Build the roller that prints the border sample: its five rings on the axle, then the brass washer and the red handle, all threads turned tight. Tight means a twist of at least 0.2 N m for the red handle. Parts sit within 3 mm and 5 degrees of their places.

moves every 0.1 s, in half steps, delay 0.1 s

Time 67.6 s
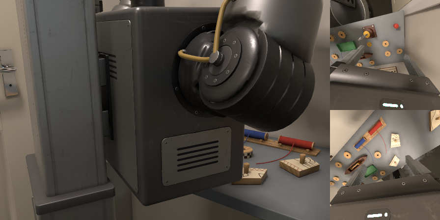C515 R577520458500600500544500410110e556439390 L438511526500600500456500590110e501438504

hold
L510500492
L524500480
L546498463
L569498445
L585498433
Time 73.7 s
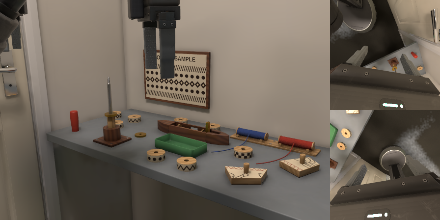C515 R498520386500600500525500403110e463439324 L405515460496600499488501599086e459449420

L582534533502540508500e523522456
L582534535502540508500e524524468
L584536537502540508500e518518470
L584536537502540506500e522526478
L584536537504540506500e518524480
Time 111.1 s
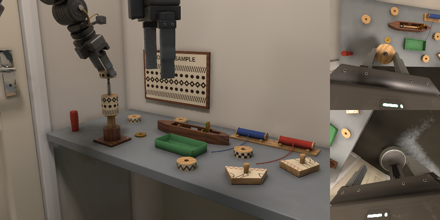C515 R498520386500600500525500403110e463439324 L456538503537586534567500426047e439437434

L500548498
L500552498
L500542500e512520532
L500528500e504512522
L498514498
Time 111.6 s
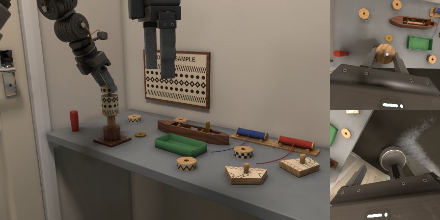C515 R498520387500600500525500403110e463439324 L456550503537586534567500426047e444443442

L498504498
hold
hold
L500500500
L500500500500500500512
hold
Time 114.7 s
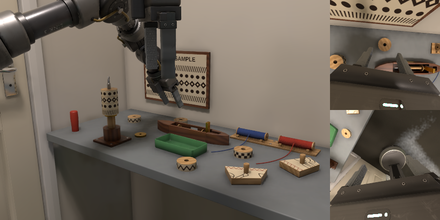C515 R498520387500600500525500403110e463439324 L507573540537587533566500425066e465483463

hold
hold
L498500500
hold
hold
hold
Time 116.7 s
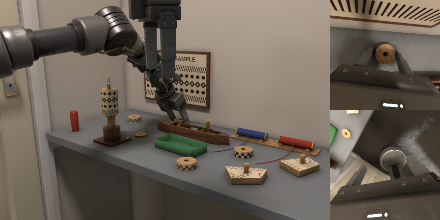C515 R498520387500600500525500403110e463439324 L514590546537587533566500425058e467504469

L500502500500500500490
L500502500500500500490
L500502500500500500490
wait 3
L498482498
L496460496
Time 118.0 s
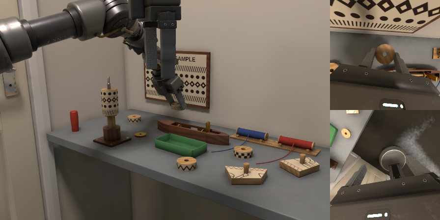C515 R498520387500600500525500403110e463439324 L511572543538586533565500424051e467490464

L435424451e491414446
L427434445
L421442443
L419444441498498500500
L421446441
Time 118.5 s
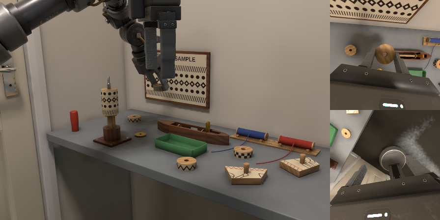C515 R498520387500600500525500403110e463439324 L494552531538586533566500425051e465469451

L421446441
L419446441500500502500
L419446441e467440454
L419446441e461440454
L423448441e459444456
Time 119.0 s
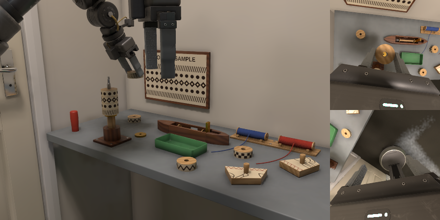C515 R498520387500600500525500403110e463439324 L473538516538586534566500425051e459454438

L427456445e462452458
L441482455e474470474
L456512469e488488492
L476528484
L490530496
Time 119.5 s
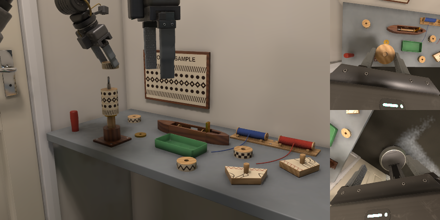C515 R497520386500600500525500403110e463439324 L457531504538586534566500425051e451444429

L498520500
L500508500
L500500498
hold
hold
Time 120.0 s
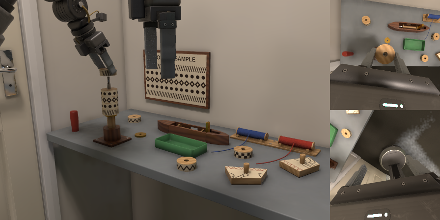C515 R498520386500600500525500403110e463439324 L456535503537587533566500425051e452445431

hold
L500510500
L500520500
L500530500
L500532500
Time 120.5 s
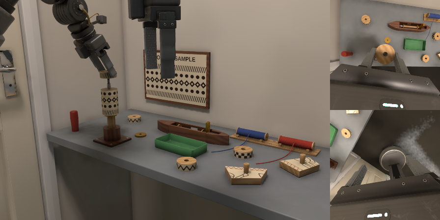C515 R498520386500600500525500403110e463439324 L456538503537587533566500425051e453446432

L500532500
L500530498
L500526498
L500520500
L500512500
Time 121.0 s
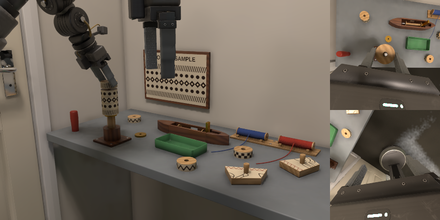C515 R498520387500600500525500403110e463439324 L456546503537587533566500425051e456450437

hold
hold
hold
L500500500500498500512
hold
hold
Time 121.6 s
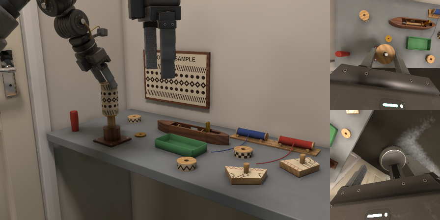C515 R498520386500600500525500403110e463439324 L456546503537587534567500425051e456451438

hold
L496490496
L488472488
L488458490498502502500
L496454498494502508500
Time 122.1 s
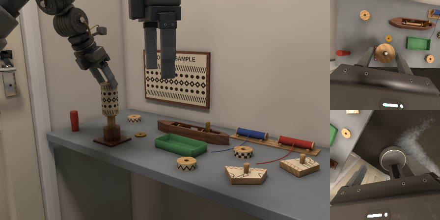C515 R498520387500600500525500403110e463439324 L455544503537587534567500426063e455450436

L520472518488500514500e500498490
L548502543482500520500
L563540553478500524500
L567570549476502528500
L562586535476502526500
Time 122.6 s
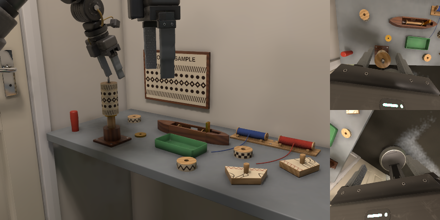C515 R498520386500600500525500403110e463439324 L462541509525594522566500425063e457452437

L554596521478502526500
L546600511480500524490
L540602508482500520500
L530586506488500514500
L514558502494500506500
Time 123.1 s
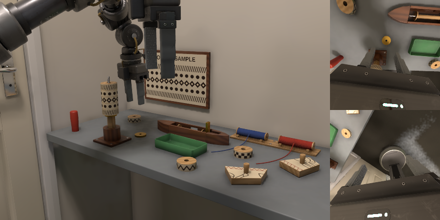C515 R498520386500600500525500403110e463439324 L476566514503600503566500424053e465473454

L504528500
hold
L500500498
hold
L500500500
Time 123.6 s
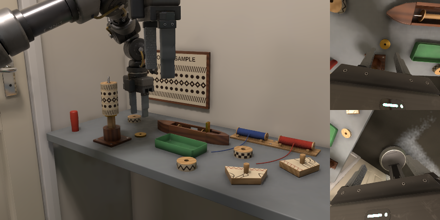C515 R498520386500600500525500403110e463439324 L477574515500600500566500425053e467479457

L500502500
L500516500
L500536500e504520508
L500562500e510536512
L500578498e514550512
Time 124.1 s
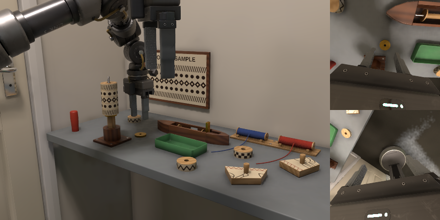C515 R498520386500600500525500403110e463439324 L477576515500600500566500425053e467481458

L500570498e514550510
L500548498e508532506
L500522500
hold
hold
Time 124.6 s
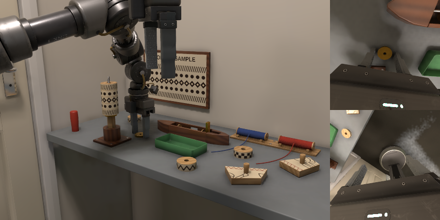C515 R498520387500600500525500403110e463439324 L477592515500600500566500424053e470491460

L500500498500500500460
L500500498500500500460
L500498500500500500460
L500498500500500500460
L500498500500500500490
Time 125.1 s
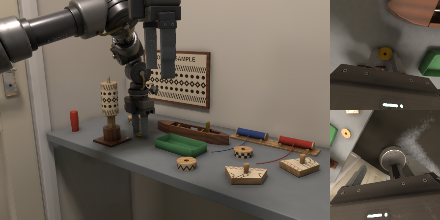C515 R498520387500600500525500403110e463439324 L478592514500600500566500424036e470491460

L500500500500500500490
L500500500500500500490
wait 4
L500478498
L500456498
L500424498
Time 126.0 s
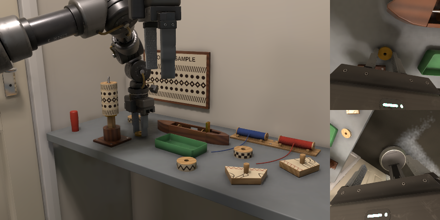C515 R498520387500600500525500403110e463439324 L478591515500600500566500425036e470490460

L498400500
L500388500
L500388500
L500386500
L498388500
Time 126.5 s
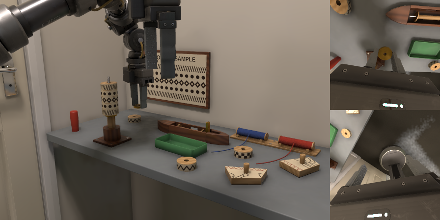C515 R498520387500600500525500403110e463439324 L478564514500600500566500424036e465474456

L492388496
L482392490
L460404478500496502500e460434468
L440420467500492502500
L422438459500490500500
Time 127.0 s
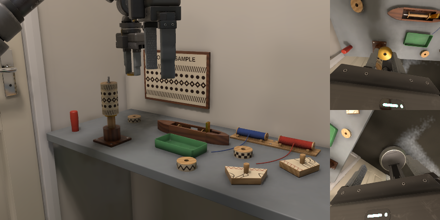C515 R498520387500600500525500403110e463439324 L474539512500600500566500425036e456457451

L421460455500492500500
L434494463500494500500
L454524475498494502500
L476536490
L490532496
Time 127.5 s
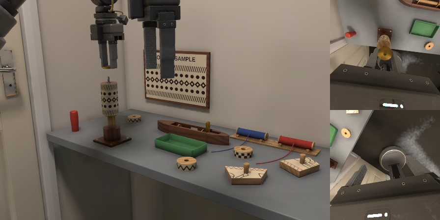C515 R498520386500600500525500403110e463439324 L456533503500600500572500430036e453450440

L498520498
L500510498
L500504498
hold
L500502500
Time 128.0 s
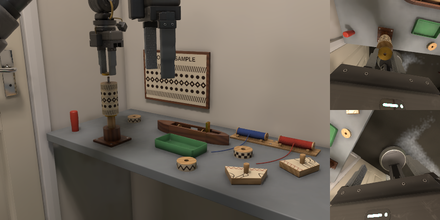C515 R498520386500600500525500403110e463439324 L455537503500600500572500430036e456452440

hold
hold
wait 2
L500500502
L500502502
L500504502
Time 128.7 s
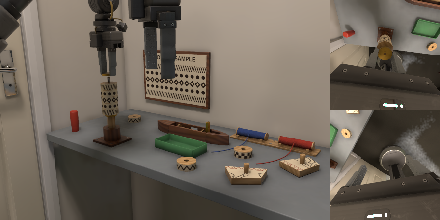C515 R498520387500600500525500403110e463439324 L455538503500600500572500430036e456452440

L500506500
L500508498
hold
hold
hold
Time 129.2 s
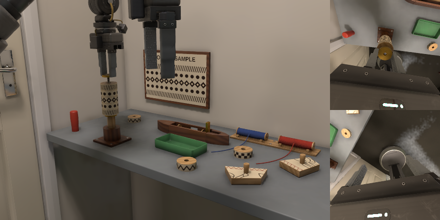C515 R498520386500600500525500403110e463439324 L455539503500600500572500430036e457453441

L500498502
L500494500
L500492500
L500494500
L500498500
L500504500
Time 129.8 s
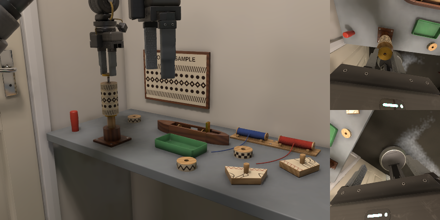C515 R498520387500600500525500403110e463439324 L455538503500600500572500430036e456452441

L500508500
L500508500
hold
hold
hold
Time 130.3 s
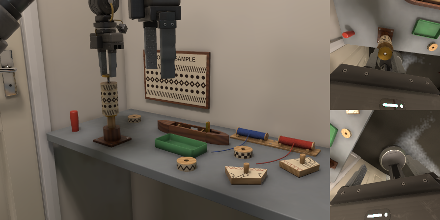C515 R498520386500600500525500403110e463439324 L455539503500600500572500430036e457453441

L500498500
L500494500
L500492500
L500494498
L500498498
L500502498
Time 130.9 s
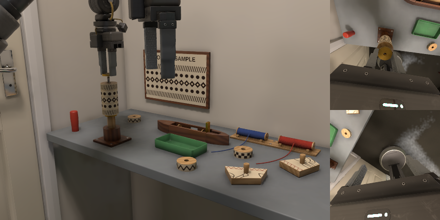C515 R498520387500600500525500403110e463439324 L455538503500600500572500430036e456453441

L500506500
L500508500
hold
hold
hold
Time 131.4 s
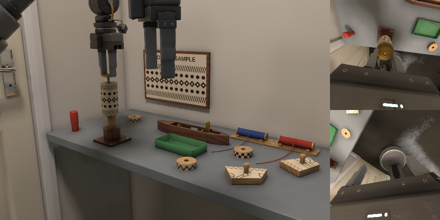C515 R498520386500600500525500403110e463439324 L455539503500600500572500430036e457453441

L500504500
hold
L500500500
L500496500
L500492500
L498492498
hold
L498502498
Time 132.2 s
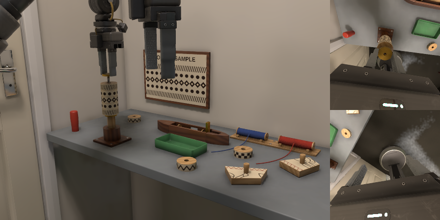C515 R498520387500600500525500403110e463439324 L455538503500600500572500430036e456453441

L500506500
L500508500
L500506500
hold
hold
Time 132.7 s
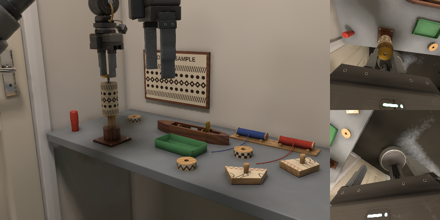C515 R498520387500600500525500403110e463439324 L455539503500600500572500430036e457453441

hold
L500508498
L500516498
L500520500
L500518500
L500512500
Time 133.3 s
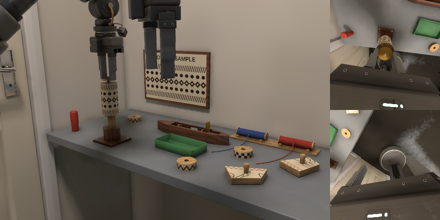C515 R498520387500600500525500403110e463439324 L455542503500600500572500430036e458455441

hold
hold
hold
L500498500500500500512
hold
hold
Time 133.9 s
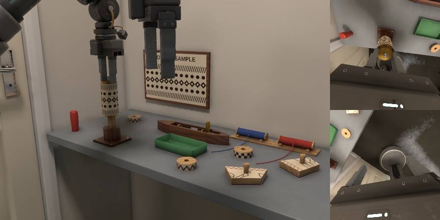C515 R498520387500600500525500403110e463439324 L455543503500600500572500430040e459456442

hold
L498488500500500500508
L498470500
L494450504500506500500e474470492
L486442508500514500500e468466498
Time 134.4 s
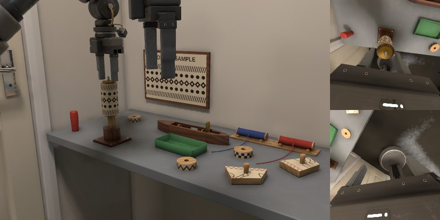C515 R498520387500600500525500403110e463439324 L455541503500600500572500430056e458454441

L474456518500522500500
L464488528500530500500
L458518534500536500500
L456534535500540500500
L456538533500540500500
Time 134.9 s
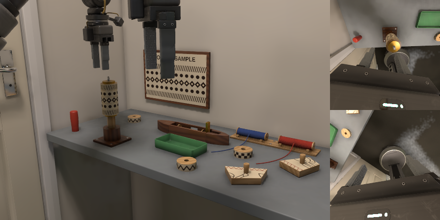C515 R498520386500600500525500403110e463439324 L448534508500600500555500417056e452451445

L456538533500540500500
L454538533500540500500
L456540533500540500500
L454540535502540500500
L456540533502540500500
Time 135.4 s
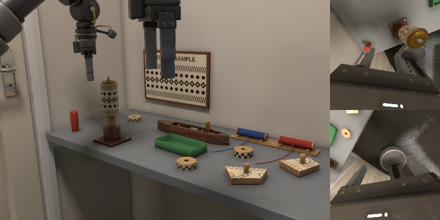C515 R498520386500600500525500403110e463439324 L437544517500600499522499403056e452459458

L454538533500540500496
L454538533500540500500
L454538533500540500500
L456540533500538500500
L460540532500536500500
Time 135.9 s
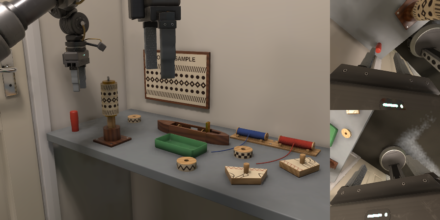C515 R498520387500600500525500403110e463439324 L425554526500600500486500401052e449468471

L464544528502532500500
L476544518502522500500
L488538508500510500500
L496524502e496510508
hold
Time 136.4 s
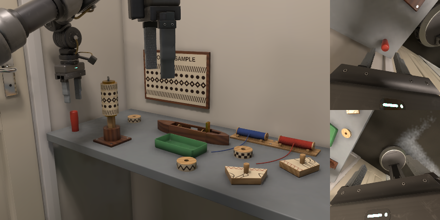C515 R498520387500600500525500403110e463439324 L417565532500600500464500407052e445477480

L500502498
hold
hold
L500516500
L500536498
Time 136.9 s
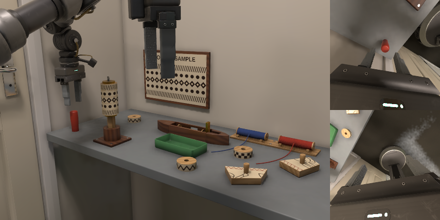C515 R498520387500600500525500403110e463439324 L417567532500600500464500407052e445477480

L498560498
L498574498
L500568498
L500548500502500500460
L500524500502502500460
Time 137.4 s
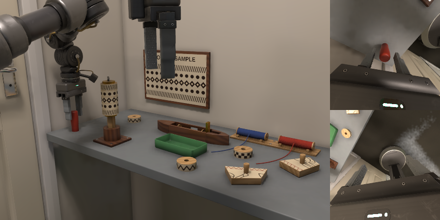C515 R498520387500600500525500403110e463439324 L417581532500600499464499407052e447487483

L500510498500502500460
L500502498500500500460
L500500500500500500466
hold
hold
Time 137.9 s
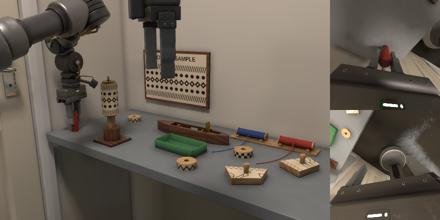C515 R498520387500600500525500403110e463439324 L417585532500600500463500407028e447490484

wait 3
L502482498
L504458496
L506426494
L508402492500498500500
L512392490500496500500e492424466
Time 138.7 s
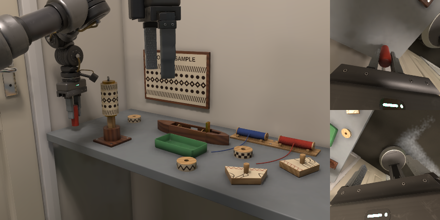C515 R498520387500600500525500403110e463439324 L418577531500600500463500407028e447484482

L516392486500492500500
L526398478500484500500
L538408470498474500500
L544426467498466500500
L546442465500464500500
